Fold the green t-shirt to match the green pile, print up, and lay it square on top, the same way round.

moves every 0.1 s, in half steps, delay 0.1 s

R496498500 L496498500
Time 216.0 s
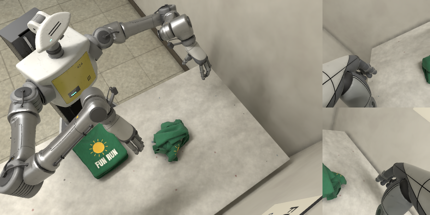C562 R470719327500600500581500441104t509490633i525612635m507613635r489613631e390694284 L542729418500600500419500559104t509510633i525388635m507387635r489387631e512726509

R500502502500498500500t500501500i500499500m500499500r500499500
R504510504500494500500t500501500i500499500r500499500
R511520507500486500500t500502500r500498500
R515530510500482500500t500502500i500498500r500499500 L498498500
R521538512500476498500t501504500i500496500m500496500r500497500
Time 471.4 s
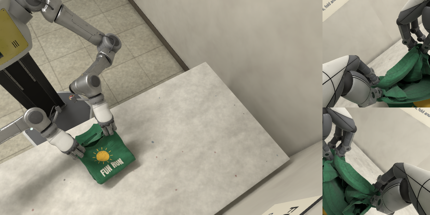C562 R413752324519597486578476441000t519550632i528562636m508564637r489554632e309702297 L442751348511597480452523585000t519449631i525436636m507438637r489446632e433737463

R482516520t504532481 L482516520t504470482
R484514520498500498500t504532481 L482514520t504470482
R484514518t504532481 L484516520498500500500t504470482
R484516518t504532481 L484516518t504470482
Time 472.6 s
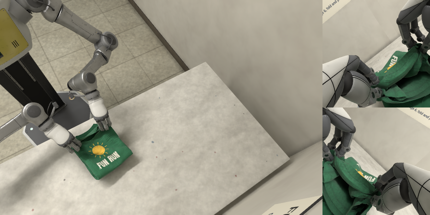C562 R406760332521596484577473442000t519550632i528562636m508564637r489554632e306711299 L434760357513596476454527584000t519449631i525436636m507438637r489446632e427745474

Rt504532481 Lt504470482
Rt504532481 Lt504470482
Rt504532481 Lt504470482
Rt504532481 Lt504470482
Rt504532481 Lt504470482
R496496504t504532481 L498496504t504470482
R493494505498500500500t504532481 L495494506498500500500t504470482
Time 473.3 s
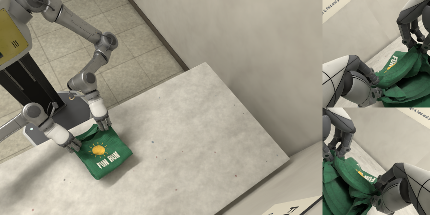C562 R405760333522596484577473442000t519550632i528562636m508564637r489554632e306711299 L434760357513596476454527584000t519449631i525436636m507438637r489446632e427745474

R491492509t504532481 L491492509t504470482
R491490511t504532481 L489490513t504470482
R489492513500500498500t504532481e500496498 L487492513498500498500t504470482
R487494511498500498500t504532481 L487494513t504470482
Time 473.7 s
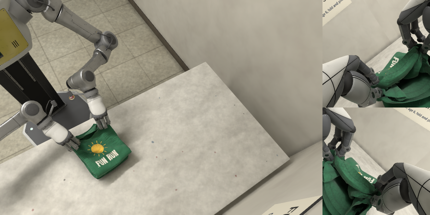C562 R404759334522596483577472442000t519550632i528562636m508564637r489554632e306711299 L433758359513596475454528584000t519449631i525436636m507438637r489446632e427746475

R489498511498500498500t504532481 L489498513t504470482
R491502513498500498500t504532481 L491502511498500500500t504470482
R491510511t504532481 L491510511t504470482
R491514509498500498500t504532481 L489516509498500498500t504470482
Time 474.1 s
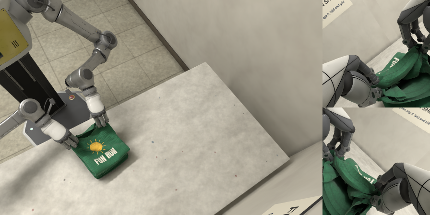C562 R402759336524595482576470443000t519550632i528562636m508564637r489554632e306712299 L431759361514595474454530584000t519449631i525436636m507438637r489446632e426747478

R491520509t504532481 L491520509498500498500t504470482
R491524509498500498500t504532481 L491524509496500498500t504470482e486510517
R493526507498500498500t504532481 L493526509t504470482
R493524507498500498500t504532481 L493526507t504470482
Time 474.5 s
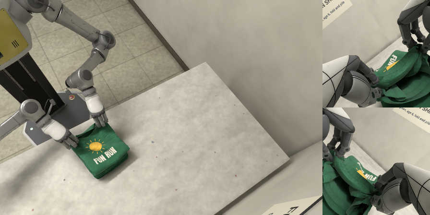C562 R401763338525595481576469443000t519550632i528562636m508564637r489554632e305716301 L429764363516595472454532583000t519449631i525436636m507438637r489446632e423749481

R493522507498500496500t504532481 L493522507496500500500t504470482
R493522507498500496500t504532481e497514506 L493520507496500498500t504470482
R493522507498500498500t504532481e499512506 L493520507496500498500t504470482
R493520507498500498500t504532481e499512506 L493522507496500498500t504470482
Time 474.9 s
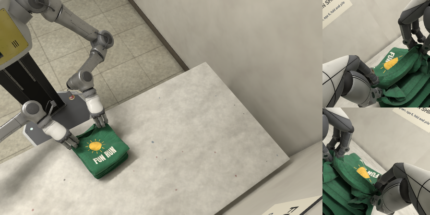C562 R400769339527594480575466444000t519550632i528562636m508564637r489554632e303720302 L428768364517594470455534582000t519449631i525436636m507438637r489446632e419752484

R493520505498500496500t504532481 L495522508t504470482
R493522505496500496500t504532481 L495520506496500498500t504470482
R493520505t504532481 L493518505t504470482
R495516506t504532481 L496516504t504470482
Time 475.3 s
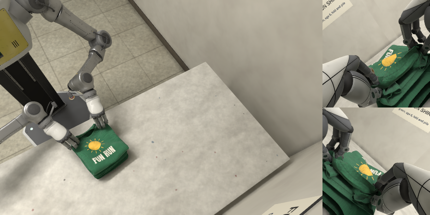C562 R399773340529593478574463444000t519550632i528562636m508564637r489554632e303723304 L428773365518593468455537581000t519449631i525436636m507438637r489446632e416755487

R496514504t504532481 L496514504498500500500t504470482
R498514502500500500500t504532481 L498512502t504469482
R498512502t504532481 Lt504469482
Rt504532481 Lt504470482
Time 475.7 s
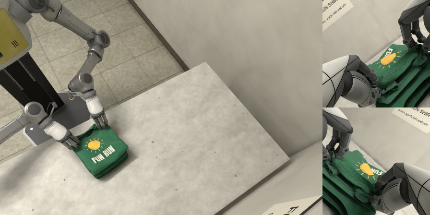C562 R399774340530593477574462445000t519550632i528562636m508564637r489554632e302724305 L427774365518592467455538581000t519449631i525436636m506438637r489446632e413756488

Rt504532481 Lt504470482
Rt504532481 Lt504470482
Rt504532481 Lt504470482
Rt504532481 Lt504470482
Rt504532481 Lt504470482
Rt504532481 Lt504470482
Rt504532481 Lt504470482
R498508502t504532481 L498506502t504470482
R496504502t504531482 L498504502504500500500t503470482
R496502502504500504500t502521489i494481492m498487493r500502500 L498502502506500503500t502480490i497520492m499511494r500498500
R496500502503500506500t499503499i496491497m498493497r500505500 L498498504t499498499i498510497m500505497r500494500
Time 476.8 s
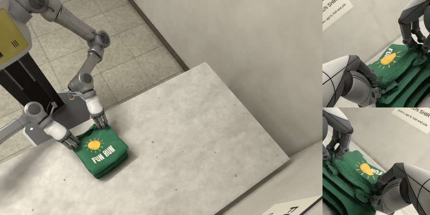C562 R398774341530593477574462445000t519550632i528562636m508564637r489554632e302725305 L427774365518593467455537581000t519449631i525436636m506438637r489446632e413756488

R496498504503500506500t498488502i497501499m499500498r500508500 L496498504506500503500t498513503i499500499m500498499r500492500
R495498506503500506500t498490502i498498499m499497498 L496498504508500503500t498512503i499502499m501501499
R496498504505500507500t498488502i499502499m500501498r500507500 L496498504508500505500t497514502i500498499m500497499r500494500
R498498504505500507500i499501499m500500499r500503500e506488497 L496498504506500505500t498510502i500499500m500499500r500497500
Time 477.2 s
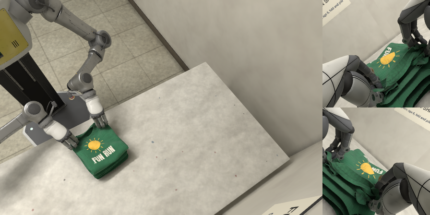C562 R398774341526594480576467444007t517539634i525563636m506563636r489562632e302724304 L427774366516594471454533583005t517459634i525437635m507437636r489438631e415755487

R496498504506500505500t499491500i499505499m500504499r500505500 L496498504506500503500t498512501i500495500m500495499r500495500
R495498506504500504500t500498500i500503500m500502500r500502500 L495498506508500503500i500497500m500497500r500497500
R495498506503500506500t500498499i500506500m500506500r500505500 L495500506508500505500t498512501i500493500m500495500r500495500
R495498506503500506500i500505500m500505500 L493500505506500505500t498510501i500496500m500498501r500497500
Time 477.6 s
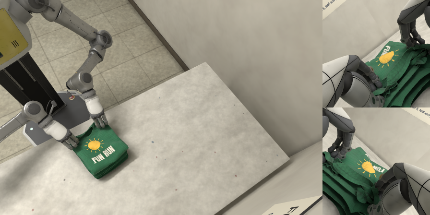C562 R397774342523596483577471443019t515532634i524567635m506567635r489566632e303722304 L426774367514596476454528584018t516467634i525433635m507433635r489433631e417753486

R495496508505500507500t499496500i500508500m500508500r500507500 L493498507506500503500t498512500i500495500m500495500r500495500
R491496509t500498500m500505500r500504500 L491498511506500503500i500499500m500497500r500497500
R486492515504500504500t499496500i500506500m500506500r500505500 L488494515506500503500t498510500i500497500m500495500r500495500e510492501
R482492520i500501500m500502500 L482492520504500502500t500499500i500497500e507494507
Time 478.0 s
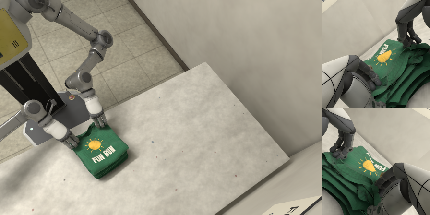C562 R396773344519597486578476442030t515529634i524575635m506575635r489573632e304721303 L425774369511597480453523585034t514478634i525428635m507428635r489428631e418753485

R481492524502500504500i500499500 L480492522t501495500r500497500
R479498526m500498500e506504505 L477494524502500500500i500499500
R479498526502500502500e504506504 L479496524t501496500
R477500526e501510506 L477500524502500500500
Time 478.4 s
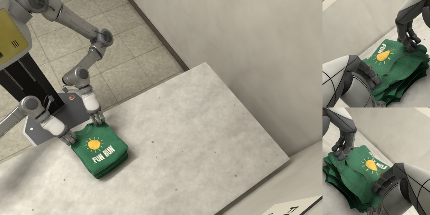C562 R392772348517598487578479442033t515527634i524576635m506576635r489575632e304722304 L421772373511598481453522585033t514475634i525425635m507425636r489425631e418752488

R479500524e501512506 L478502522
R482498522t500499500r500501500e501510506 L480498520t500501500i500499500m500499500r500499500
R484498516e500506504 L488498517t500501500
R485494510t499497500i500502500m500503500r500503500 L495494513502502502500t500502500i500498500m500498500r500498500
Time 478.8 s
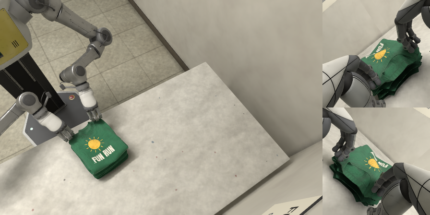C562 R388772353517598487578479441033t515526634i524575635m506575635r489576632e304725305 L417773377511598482453521585033t515474634i525425635m507425636r489424631e416753491

R487480505502498502500 L503480512t500502500i500498500m500497500r500498500
R486466497502496502500t500497500i500503500 L509464511504504502500m500498500
R485454488502496504500t499497500i500503500m500503500r500503500 L511452511504504502500t499503500i500497500m500497500r500497500
R486450484504496504500e491458475 L511448511504506502500t500502500i500498500m500499500r500498500
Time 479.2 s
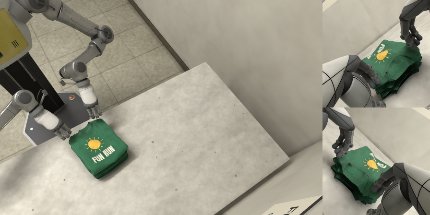C562 R385768353516598489580481443038t514523634i524578635m506578635r489578632e303723304 L418768380509598483454519587038t514476634i525422635m507422636r489422632e419751493

R488452483504494504500t499496500i500504500m500504500r500505500e487452472 L515450510506508501500t499505500i500496500m500496500r500496500
R492456479504490504500t500498500i500502500m500502500r500502500e481448472 L519456506506510501500t500501500i500499500m500499500r500499500
R495458473503488506500t499495500i500505500m500504500r500504500 L528458499506510503500t499504500i500496500m500496500r500496500
R498460466503490506500t500498500i500502500m500502500r500501500 L533458493508510503500t500501500i500499500m500499500r500499500
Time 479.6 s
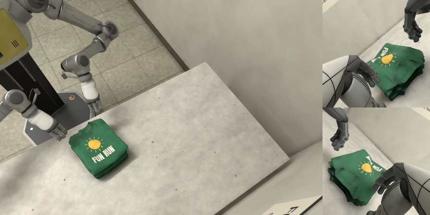C562 R384758349513599492583485447046t514520634i524582635m507582635r489583632e300714299 L421758381507599486459515590044t514479634i525419635m507419636r489419632e427743492

R502460460503490506500t499495500i500505500m500504500r500505500 L539458490508510503500t499504500i500496500m500496500r500496500
R505460456503490506500t500498500i500501500m500501500r500502500 L541460488506510503500t500501500i500499500m500499500r500499500
R505464456504490504500t499496500i500504500m500504500r500505500 L543464489506510503500t499504500i500496500m500496500r500496500
R504468460504492504500t500499500i500501500m500502500r500501500 L539470488504508502500t500501500i500499500m500499500r500499500
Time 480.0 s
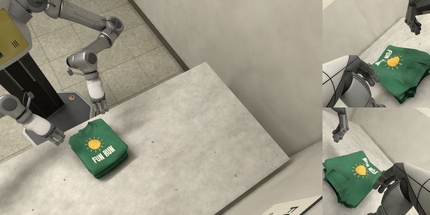C562 R384750341508600495588491453053t513516634i525586635m507585635r489586632e294703294 L430750379504600491465510593050t513482634i525416635m507416636r489416632e436733490

R503476468502494502500t499496500i500505500m500505500r500504500 L529476489502506502500t499504500i500496500m500496500r500496500
R502482478500496502500t499496500r500503500 L521484494502504500500t499506500i500494500m500494500r500494500
R501490490 L510492499
L502496500i500497500
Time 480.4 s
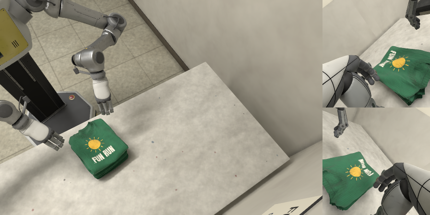C562 R385746335506600497590493456063t512511634i525590635m507590635r488591632e290694291 L436746377502600493469507595063t512488634i525410635m507410636r488409632e441726488

hold
R498500502
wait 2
R498500500
L500500500
hold
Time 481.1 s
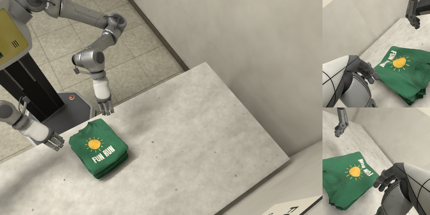C562 R385746334506600497590493456064t512511634i525591635m507591635r488591632e289694291 L436746377502600493469507595065t512490634i525409635m507409636r488408632e441726488

hold
L498498502
R498496500t500499500i500501501m500501501r500502500e500490498 L500496504i500499500m500499500r500499500
R496494496 L502492504t500502500i500498500m500498500r500498500
R493488493t500497500i500503500m500503500r500503500 L505488507t500503500i500497500m500497500r500497500
